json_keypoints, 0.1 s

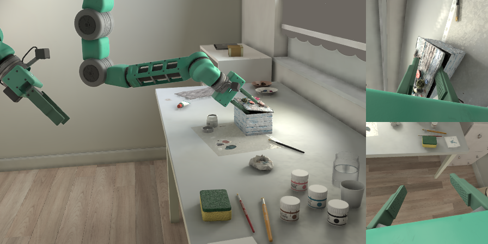R 412 -142 224, 50 46 -74, 84 -46 28, 104. L 342 578 91, 36 68 -64, -30 -57 -77, 35. Base. Camera 1324 -498 502, -75 59 -30, 62 78 -3
{"right": {"points": [352.4, -196.9, 312.9, 359.7, -113.3, 207.1, 464.2, -170.2, 241.9]}, "left": {"points": [299.1, 497.1, 167.8, 333.9, 562.6, 69.6, 350.5, 594.0, 111.8]}, "base": [0.0, 0.0, 0.000]}

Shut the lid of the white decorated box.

{"right": {"points": [352.5, -197.1, 313.1, 359.7, -113.6, 207.2, 464.2, -170.5, 242.1]}, "left": {"points": [295.6, 492.6, 166.3, 330.2, 557.5, 67.4, 346.9, 589.4, 110.0]}, "base": [0.0, -0.1, 0.000]}
